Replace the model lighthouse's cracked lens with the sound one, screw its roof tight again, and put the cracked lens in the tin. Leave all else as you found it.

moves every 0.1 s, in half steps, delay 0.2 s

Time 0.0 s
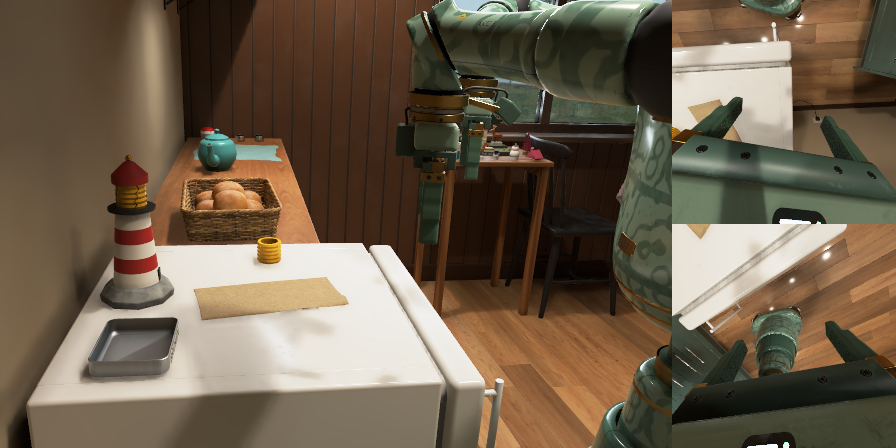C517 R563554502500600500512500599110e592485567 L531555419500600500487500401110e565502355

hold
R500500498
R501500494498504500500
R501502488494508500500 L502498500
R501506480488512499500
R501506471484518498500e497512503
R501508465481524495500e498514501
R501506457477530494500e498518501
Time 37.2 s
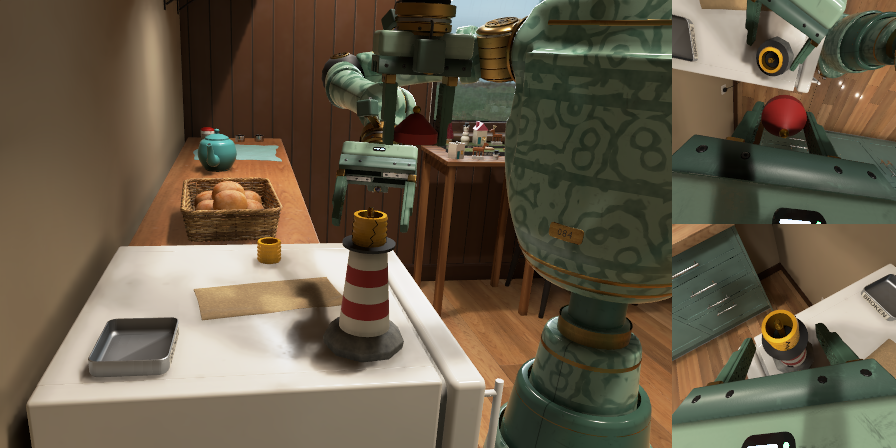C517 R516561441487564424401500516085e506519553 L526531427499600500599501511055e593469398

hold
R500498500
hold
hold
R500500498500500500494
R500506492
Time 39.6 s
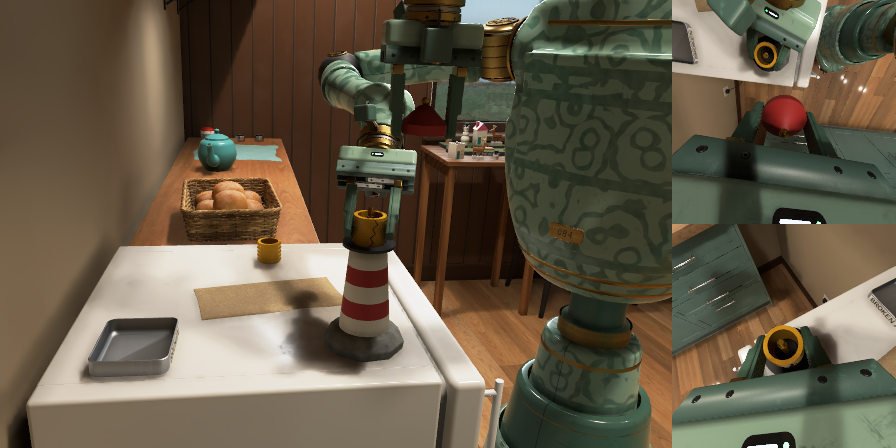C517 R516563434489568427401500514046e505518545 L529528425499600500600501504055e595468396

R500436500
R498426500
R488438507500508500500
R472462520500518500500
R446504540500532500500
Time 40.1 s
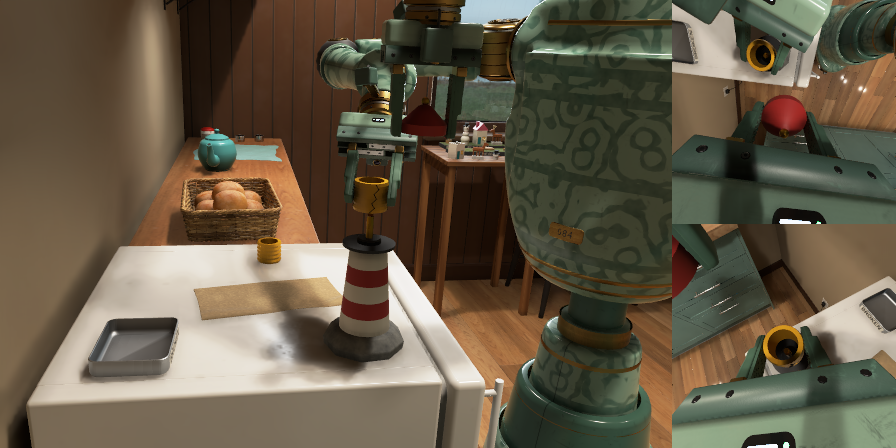C517 R515549435489568427401500515046e504511545 L529528425499600500600501504055e595468396

R425538559500544500500e510510540
R417558567500550500500
R412562570500552500500
R413560573501552502500
R417558574501552502500
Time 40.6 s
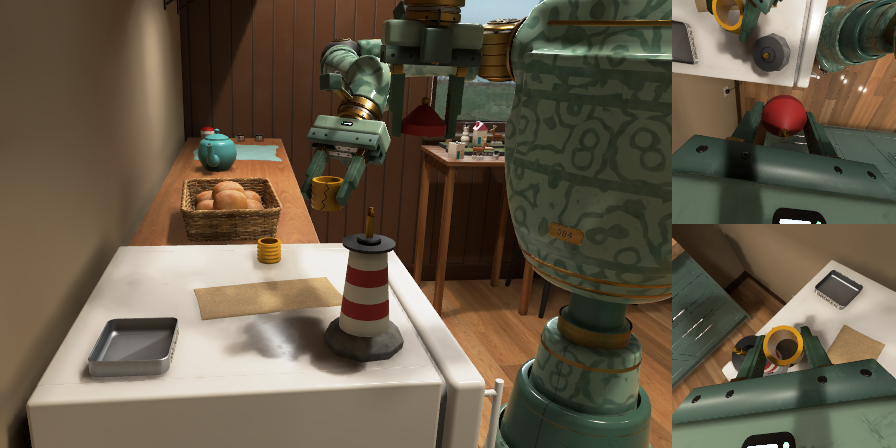C517 R497556448464568436413501549046e505511553 L529528425499600500600501504055e595468396

R416560578501554502500
R416560580500554502500
R420558579500552502500e507518506
R421558581502552500500e504516501
R423558583502552500500e503518497
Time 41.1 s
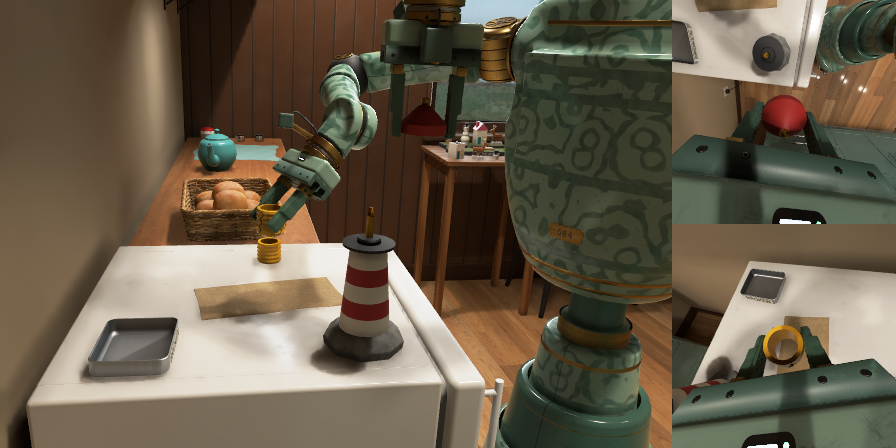C517 R476570466440568458443500582046e509519560 L529528425499600500600501504055e595468396

R425556584502550500500e502520492
R432556580502548500500e502522486
R441554570500542502500e501522482
R456550551500532502500
R473548534500520500500
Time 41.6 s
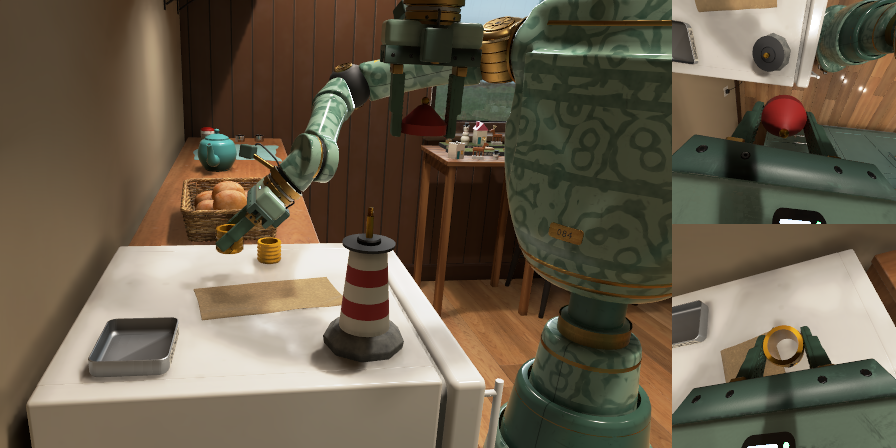C517 R453588489427568493490500600046e510524559 L529528425499600500600501504055e595468396

R487544517500510500500
R499538506500504500500
R502526499
R502516499
R500508500
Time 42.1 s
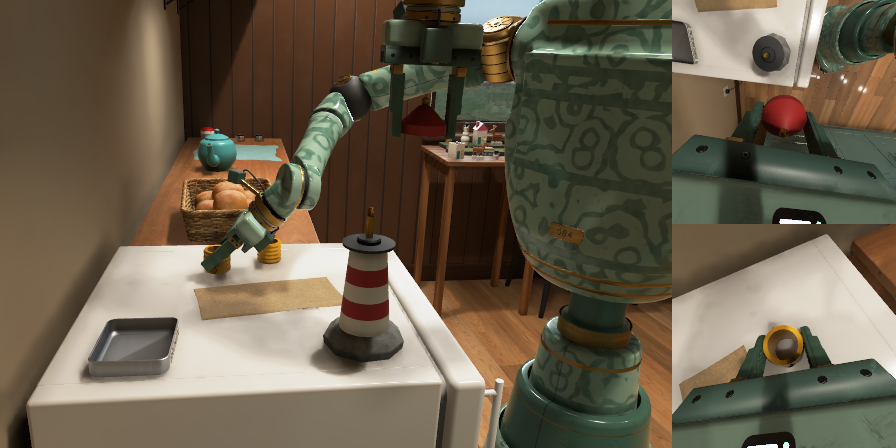C517 R447599495427568503504500600046e510529555 L529528425499600500600501504055e595468396

R500502500
hold
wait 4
R502496500
hold
hold
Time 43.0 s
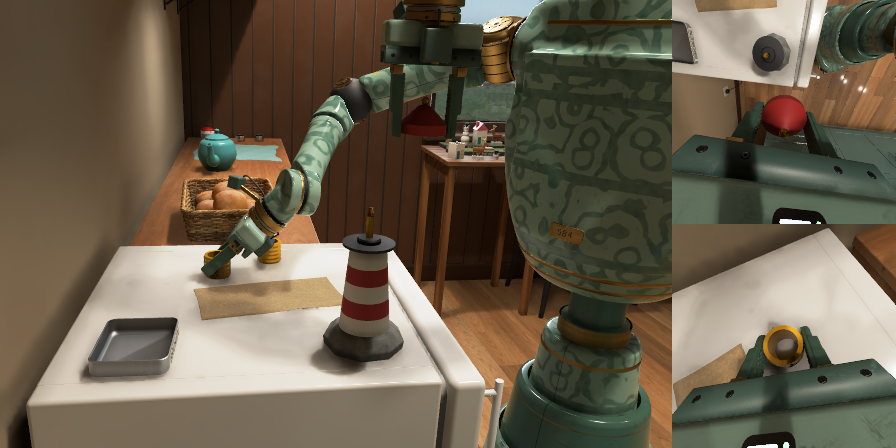C517 R447602495427568503504500600046e510531554 L529528425499600500600501504055e595468396

hold
R502498500500500500518
R502496499
R504490499
R506482500
R512464501
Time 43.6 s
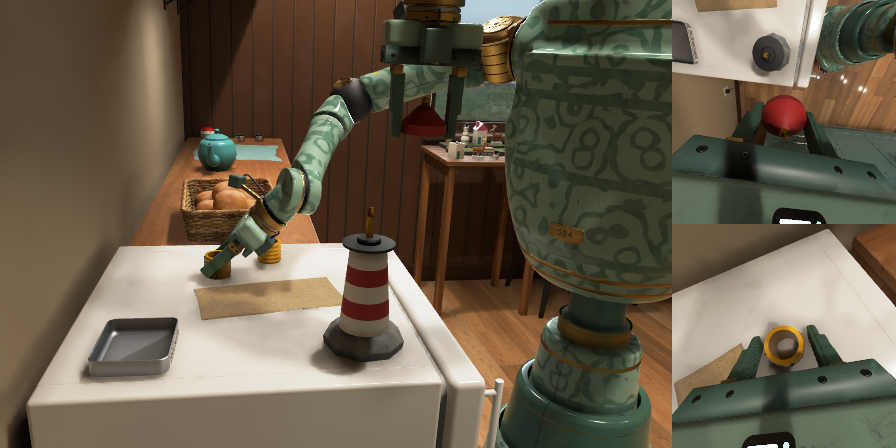C517 R447601495427568503504500600064e510530554 L529528425499600500600501504055e595468396

R522448504
R538454520501504496500
R557468537500508494505e508474543
R573484554498510491500
R583494565499512489514
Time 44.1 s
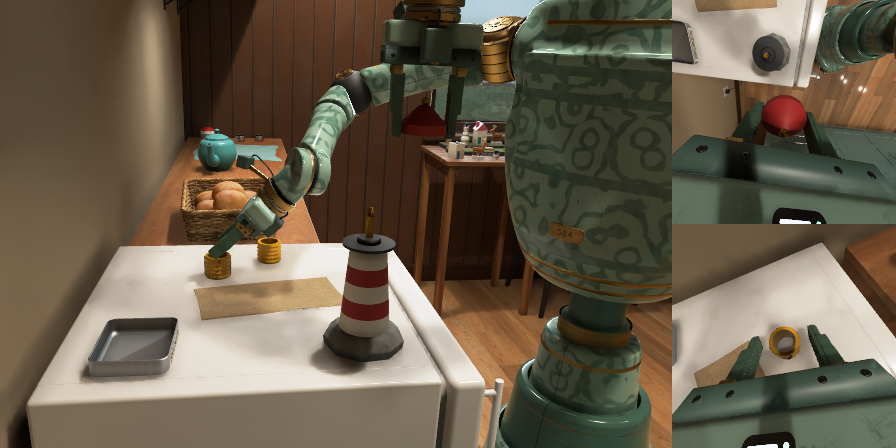C517 R452592497428569504505500600064e511526560 L529528425499600500600501504055e595468396

R582496566499514487500
R573496562501512490500
R553496544500508494500
R534496529500506494500
R515498514
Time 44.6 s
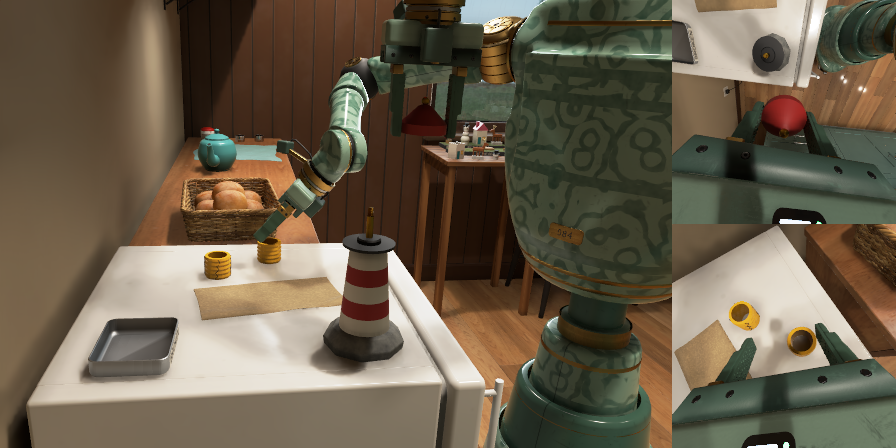C517 R472589513435575510515500599083e516520574 L529528425499600500600501504055e595468396

R505500505
hold
R502500500
hold
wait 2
R496510501500500500497
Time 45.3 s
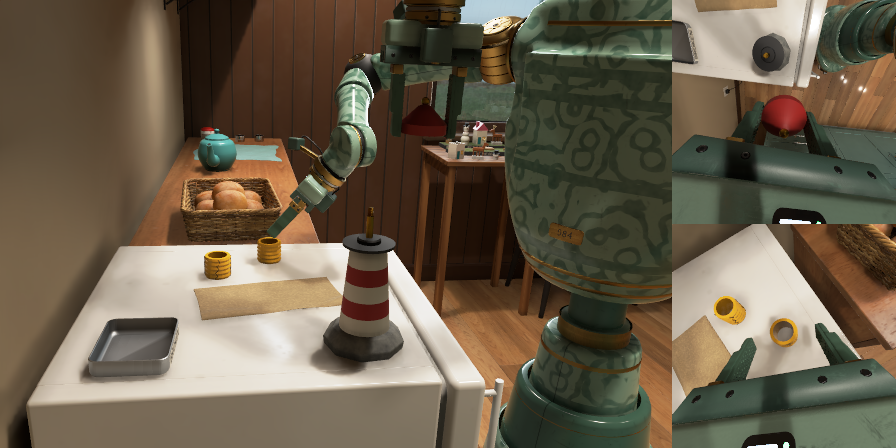C517 R476588517437577511517500598083e518519578 L529528425499600500600501504055e595468396

R489522501500500502491
R483534502
R479540503500500500494
R479542503
R481540503e494510484
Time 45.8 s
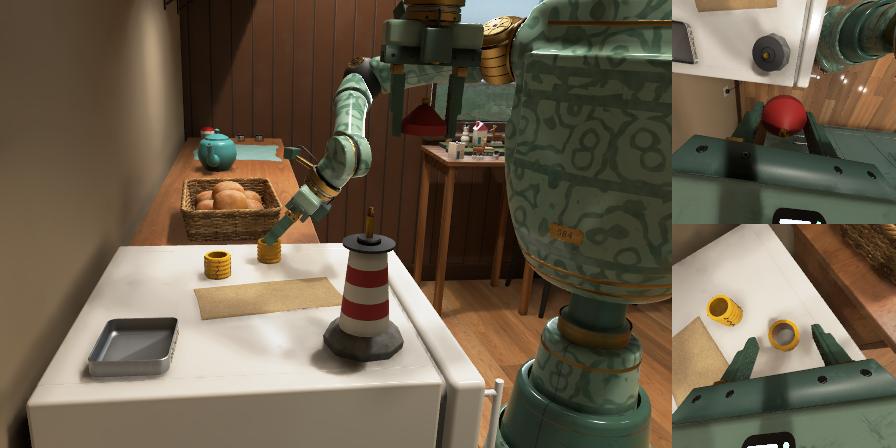C517 R474593517437576511517500598074e518521576 L529528425499600500600501504055e595468396

R485530502
R489518501
hold
R500502500500500500497
hold
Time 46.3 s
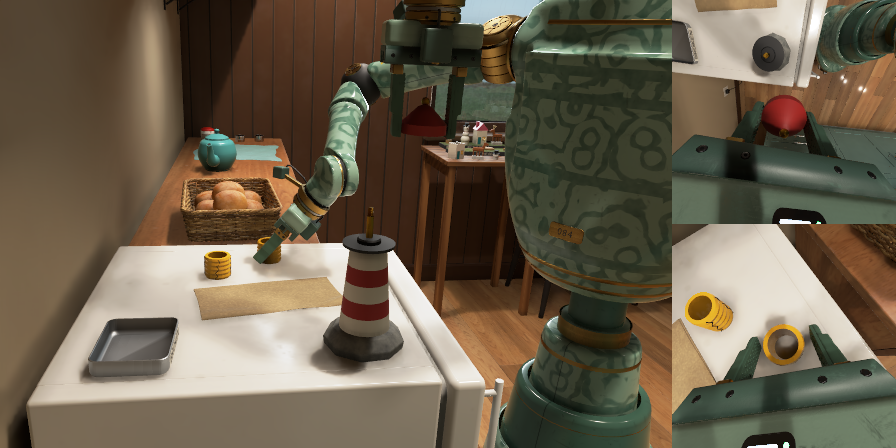C517 R469603517437577511517500598068e516524573 L529528425499600500600501504055e595468396

R502498500500500500477
R500498500
hold
hold
hold
